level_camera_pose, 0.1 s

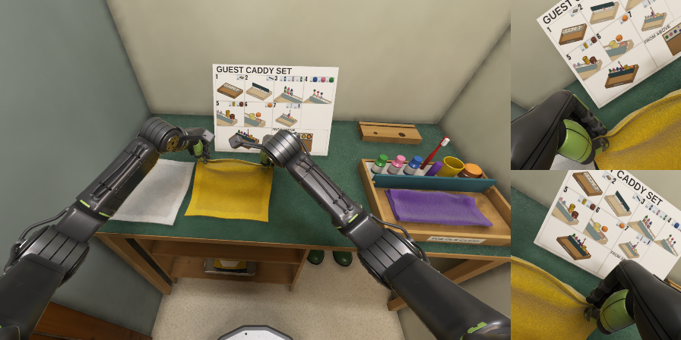R 29 508 485, -13 98 13, 12 -11 99, 2, tips 15 29 124, 21 46 124, 4 46 125, -12 47 121, -28 49 109. L -157 508 514, 15 99 8, -11 10 -99, 2, tips 16 -28 124, 23 -44 123, 4 -46 125, -13 -47 121, -28 -49 109. Base. Head 0 48. Camera 601, 0 75 67, 100 0 0
R507627371487598513512489599002t500500500i500500500m500500500r500500500l500500500 L461627378515599508489510401002t500500500i500500500m500500500r500500500l500500500 B500500500 E500500

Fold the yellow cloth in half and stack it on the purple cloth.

R507627371487598513512488599000t502521494i499490496m501496497r500501500 L461627378515599508489510401000t501479494i497507496m501505497r500499500l500499500
